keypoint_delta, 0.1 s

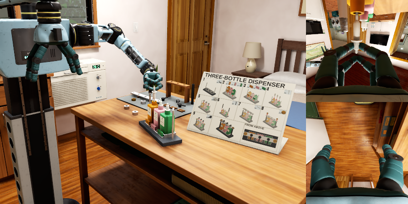R -274 165 777, 0 100 0, 74 0 67, 112, tips 19 -66 131, 19 66 131, -19 66 131, -19 -66 131. L 9 330 1286, 15 13 -98, 99 1 16, 5, tips 19 10 130, 19 -12 130, -19 -4 131, -19 5 130. Base. Camera 548, 0 31 95, 100 -1 0

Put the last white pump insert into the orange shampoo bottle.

R500500500499500499499500499 L500531501494502499505502500t500480490i500533479m500532477r500471478 B500500500
